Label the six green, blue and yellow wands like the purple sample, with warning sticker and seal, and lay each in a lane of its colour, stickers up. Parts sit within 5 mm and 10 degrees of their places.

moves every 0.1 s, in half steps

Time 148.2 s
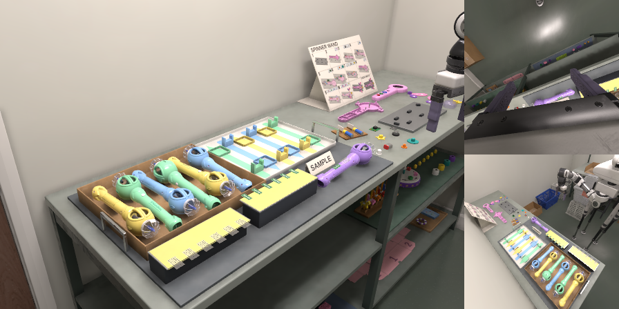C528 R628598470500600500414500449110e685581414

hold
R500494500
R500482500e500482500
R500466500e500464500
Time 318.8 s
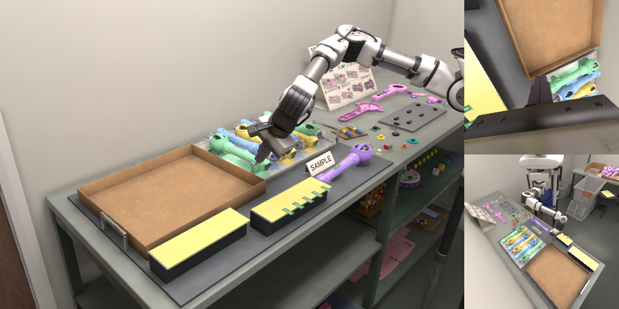C528 R517636498467587536441450564000e585568554

R477504614480500480500
R477504616480500480500
R477504616480500482500
R477502614482500482500
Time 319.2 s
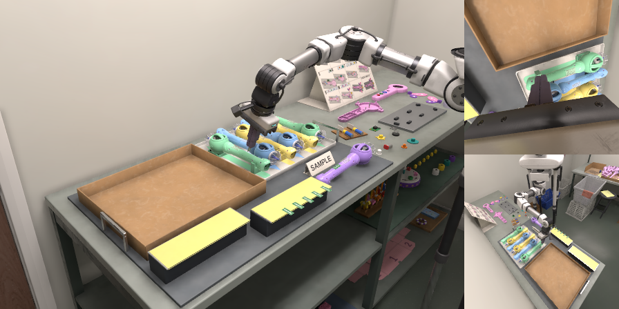C528 R512637526480596521435472570000e593572571

R479506608482500482500
R485526578486500486500
R492542546492500492500
R496534520
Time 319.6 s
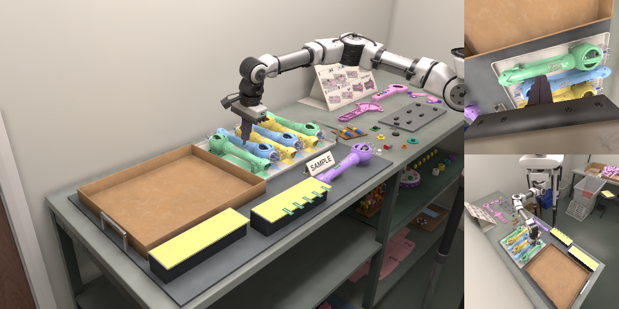C528 R508642544490599510432486572000e595578577

R498514506
hold
hold
hold
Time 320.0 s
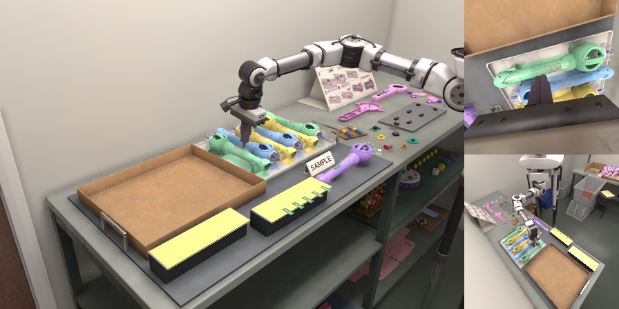C528 R508644545490599511432486572000e595579577

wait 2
R500510498
R502518494498500498500
R506520490490500490500
R508514490482500482500
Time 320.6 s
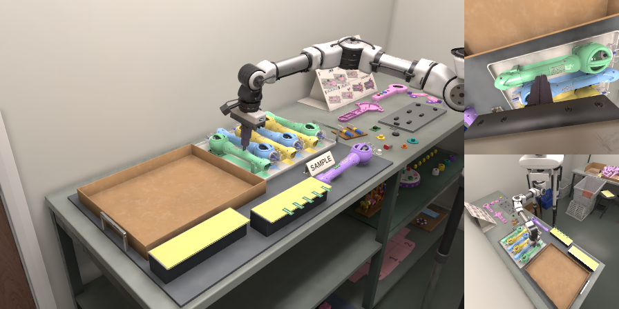C528 R509646543493599508432490573000e594581576

R510514488478500480500
R512516488478500480500
R510518490484500484500
R506518492492500490500
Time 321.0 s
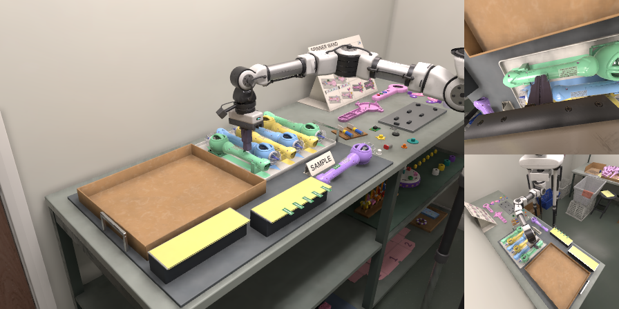C528 R511650541507600493432510573000e592587574

R504518496
R502514500
R500508500
R500508500
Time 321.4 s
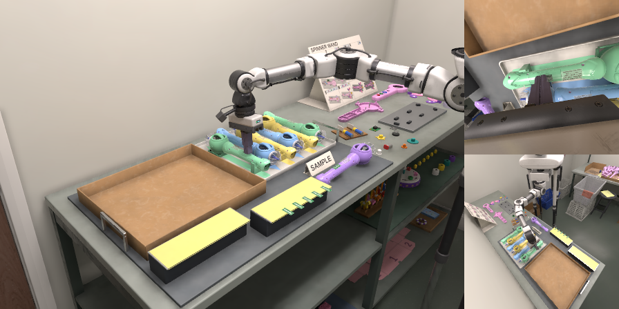C528 R511652540508599492432512573000e592588574

hold
hold
R498494504500500502500
R496480506504500504500
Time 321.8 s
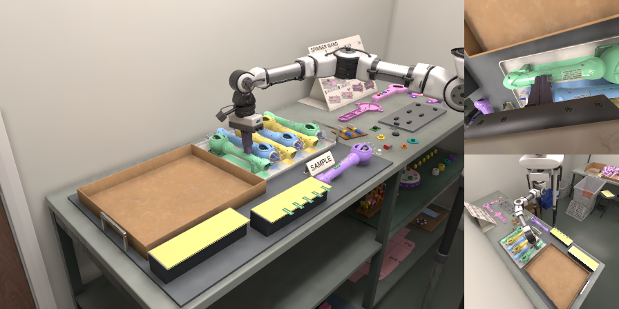C528 R511651541507599492432511573000e592588574

R490472512516500514500
R488474514524500524500
R488476514524500524500
R490476510518500518500
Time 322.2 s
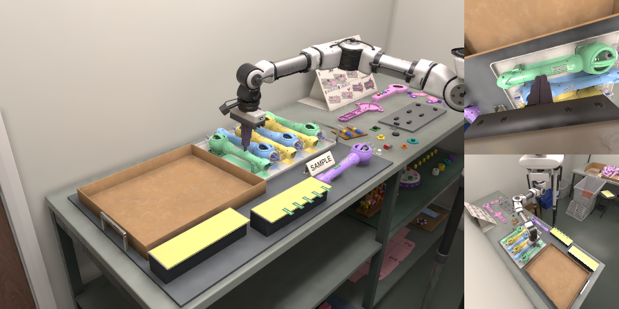C528 R509645543493599508432490573000e594581576

R494482506
R498490502504500502500
hold
R500500498500500500500
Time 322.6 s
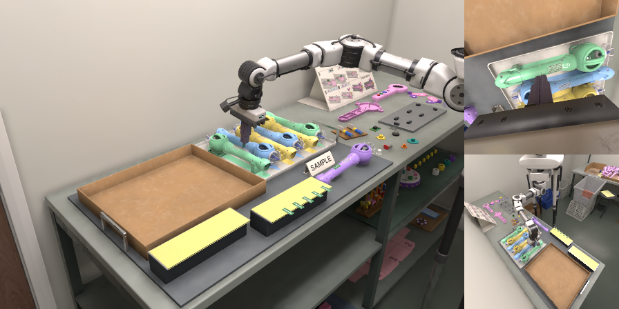C528 R508643544491599511432486572000e595579576

hold
R500500500
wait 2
R494508496
R490518494498500498500
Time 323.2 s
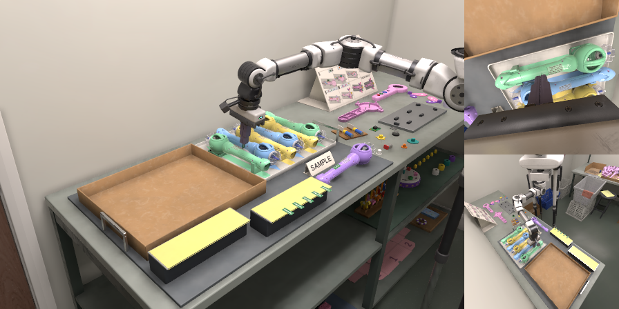C528 R507645543491599510432486572000e594579576

R494520490492500492500
R502516490486500486500
R508514488480500482500
R512514488478500480500
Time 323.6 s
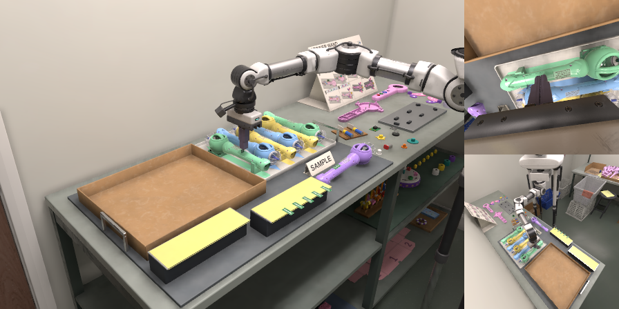C528 R508648541501600499432502573000e592584574

R510518488482500484500
R508520490488500490500
R506518494494500494500
R502514500
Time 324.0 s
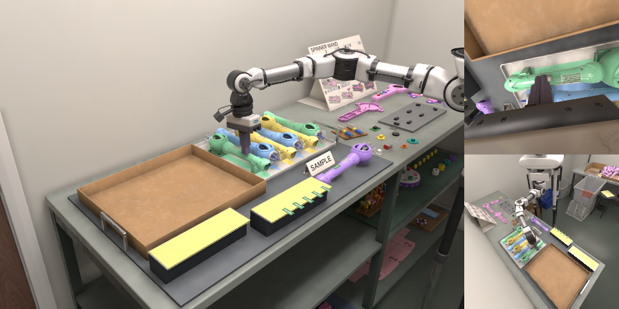C528 R509652540508599491432512573000e590589572

R500510500
hold
hold
R498492504502500502500
